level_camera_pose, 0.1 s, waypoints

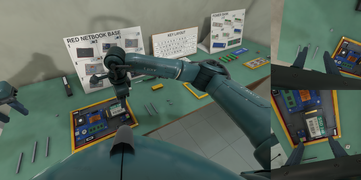R -67 390 295, -2 100 0, -39 -1 92, 65. L -413 329 181, 0 100 0, 85 0 52, 43. Base. Head -5 48. Camera 1301, 0 74 67, 100 0 0
R483598324498600500461499592065 L397582295500600500585500552043 B500500500 E500500

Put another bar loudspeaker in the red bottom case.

R497598328498600500458499591057 L397582295499600500586501551043 E503499
